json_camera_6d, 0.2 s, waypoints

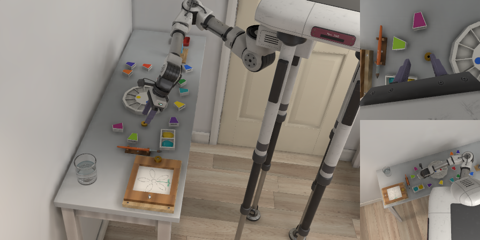R -136 -15 1654, -45 75 48, -23 -62 75, 50. Base. Camera 1099, 5 -78 -63
{"arm": {"position": [-0.136, -0.015, 1.654], "rotation": [-0.862, -0.229, -0.452, -0.230, -0.618, 0.752], "gripper": 0.050}, "base": [0.000, 0.000, 0.000]}

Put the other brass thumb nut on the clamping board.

{"arm": {"position": [-0.144, -0.016, 1.683], "rotation": [-0.838, -0.260, -0.480, -0.239, -0.616, 0.750], "gripper": 0.050}, "base": [0.000, 0.001, 0.000]}
